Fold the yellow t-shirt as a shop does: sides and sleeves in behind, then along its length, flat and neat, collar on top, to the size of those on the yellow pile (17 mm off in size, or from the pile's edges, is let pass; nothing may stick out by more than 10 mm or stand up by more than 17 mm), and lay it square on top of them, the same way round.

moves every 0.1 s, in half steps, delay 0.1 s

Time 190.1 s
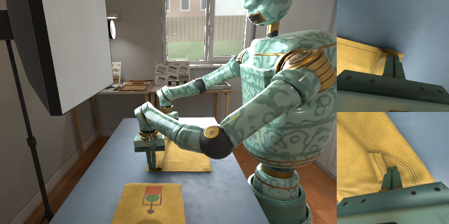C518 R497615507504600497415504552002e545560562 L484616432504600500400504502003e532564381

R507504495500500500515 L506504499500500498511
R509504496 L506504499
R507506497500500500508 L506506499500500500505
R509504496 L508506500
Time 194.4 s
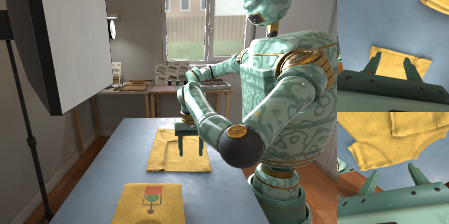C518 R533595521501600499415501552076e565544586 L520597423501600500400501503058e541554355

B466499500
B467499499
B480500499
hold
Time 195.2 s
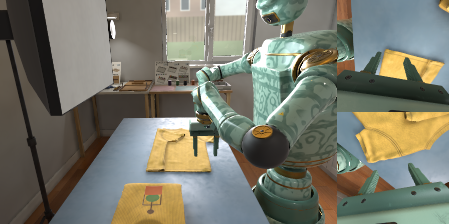C518 R546595521501600499415501552076e578544586 L533597423501600500400501503058e553554355

hold
hold
hold
R503500496500500500468 L502500500500500500478
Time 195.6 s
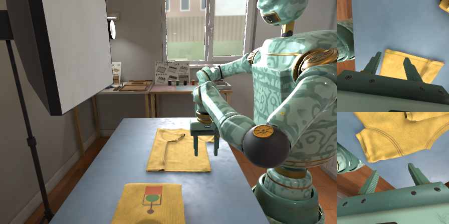C518 R546595521501600499415501552076e578544586 L533597423501600500400501503058e553554355

R511512484 L503510505
R522524472500502500500 L504522511
R529528465 L506526513
R529528463500502502500 L506526513500500502500
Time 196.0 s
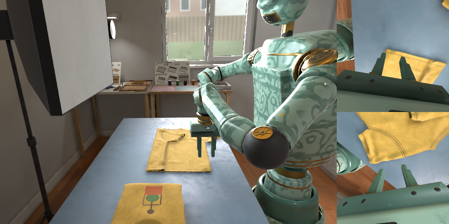C518 R549598517501600499415501553044e576548583 L534600425501600500400501503036e553557356

R527528462500502502500 L506526513
R529528463 L506526513
R529528463500502500500 L506526513
R527526466 L506526513
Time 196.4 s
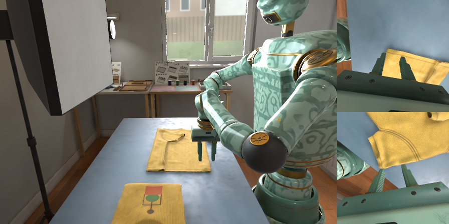C518 R555604509500600500416500554044e572555578 L535606428500600500400500503036e554561359

R516516479500502500500 L504516509
hold
hold
hold
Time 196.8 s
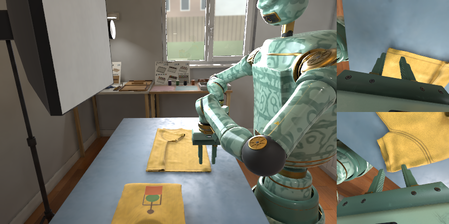C518 R558607505500600500416500555044e571557576 L536609429500600500400500503036e554563360

R501506506 L500506500
R500514512 L500516498
R499518514 L500520498500498502500
R500516512 L500518498
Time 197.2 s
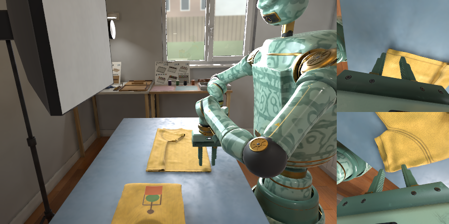C518 R557610507500600500416500555044e574558578 L536612429500600500400500502036e556565360

R501514506 L500514500
R499512504 L500512500e509514504
R500512500 L500510500
R500512500 L500510500
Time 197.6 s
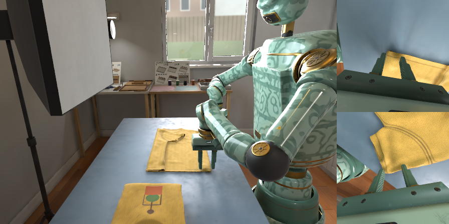C518 R557613508500600500417500555044e576559578 L535614429500600500400500502036e557567361

R502514500 L502510500
R502514500 L502508500
R500512500 L500508500
R500510500 L500508500
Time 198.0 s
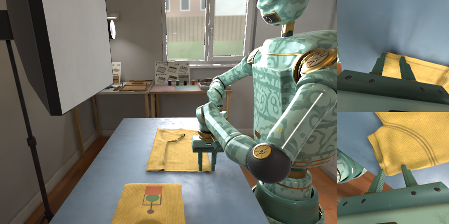C518 R557616508500600500417500555044e577560578 L535616429499600500400499502036e558568361

R500508500 L500506500
R500508500502500500500
hold
hold
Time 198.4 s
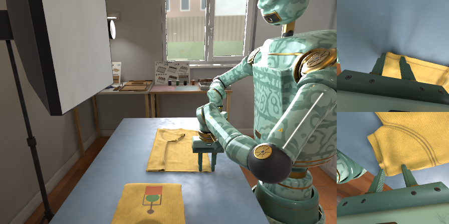C518 R557616508500600500416500555044e577560578 L535616429499600500400499502036e558568361

R500508500500500500490 L500506500500500498492
R500508500500500500490
hold
hold
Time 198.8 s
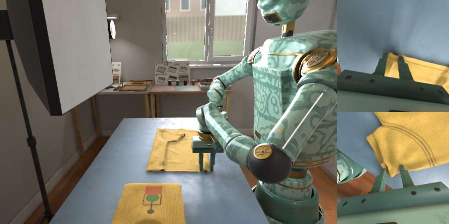C518 R557616508500600500416500555034e577560578 L535616429499600500400499502028e558568361

R500508500500500500492 L502506500500500498495
hold
hold
R500508502
R500508502502500500490 L502506498498500498493
